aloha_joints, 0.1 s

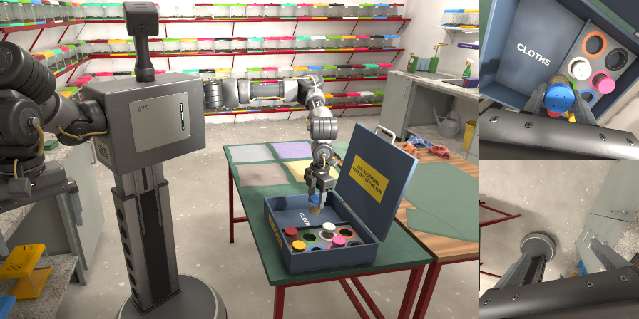R joints -28 138 28 101 -72 38 131, 474 -449 439, 0 0 -100, 0 -100 0, 110. L joints 98 49 -116 99 -69 2 -147, 510 385 160, 0 0 -100, 96 -28 0, 46. Torso joints 798. Base. Camera 1059 -509 799, -67 62 -42, 68 73 0
[1.710, 0.848, -2.031, 1.724, -1.206, 0.038, -2.560, 0.42, -0.487, 2.403, 0.497, 1.760, -1.250, 0.666, 2.283, 1.00, 0.798, 0.000, 0.000, 0.000]

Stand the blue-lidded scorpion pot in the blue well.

[1.695, 0.722, -2.029, 1.611, -1.193, 0.079, -2.618, 0.33, -0.489, 2.401, 0.498, 1.761, -1.248, 0.663, 2.285, 1.00, 0.800, 0.000, 0.000, 0.000]
